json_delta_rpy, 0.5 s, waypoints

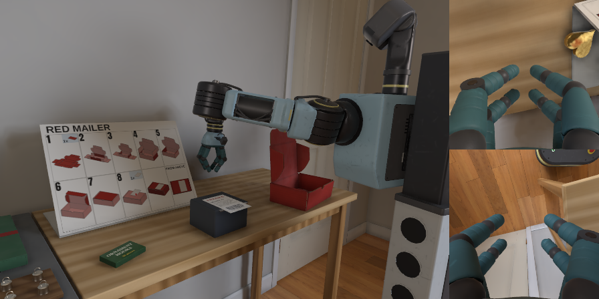R 340 -312 141, 0 1 -100, 0 100 1, 48, tips 19 -32 131, 19 32 131, -19 31 131, -19 -32 131. L 513 325 96, 1 7 -100, -2 100 7, 12, tips 18 15 131, 19 -14 131, -19 -14 131, -19 14 131. Base. Camera -484 778 361, 88 -45 -18, -45 -89 4

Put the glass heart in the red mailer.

{"right": {"position": {"x": -0.5, "y": -0.2, "z": 0.0}, "rotation": {"roll": 0.1, "pitch": -0.1, "yaw": 0.0}, "thumb": {"thumb_x": 0.0, "thumb_y": 0.2, "thumb_z": -0.5}, "index": {"index_x": 0.0, "index_y": 0.7, "index_z": -0.1}, "middle": {"middle_x": 0.0, "middle_y": 0.3, "middle_z": 0.0}, "ring": {"ring_x": 0.0, "ring_y": -0.5, "ring_z": -0.1}}, "left": {"position": {"x": -9.0, "y": -14.2, "z": -65.8}, "rotation": {"roll": -1.7, "pitch": 0.6, "yaw": 0.6}, "grip": 0.87, "thumb": {"thumb_x": 0.0, "thumb_y": 43.6, "thumb_z": -0.7}, "index": {"index_x": 0.0, "index_y": -44.2, "index_z": -0.6}, "middle": {"middle_x": 0.0, "middle_y": -44.7, "middle_z": -0.6}, "ring": {"ring_x": 0.0, "ring_y": 43.6, "ring_z": -0.7}}, "base": {"forward": 0.0, "left": -0.1, "turn_left": 0.0}}
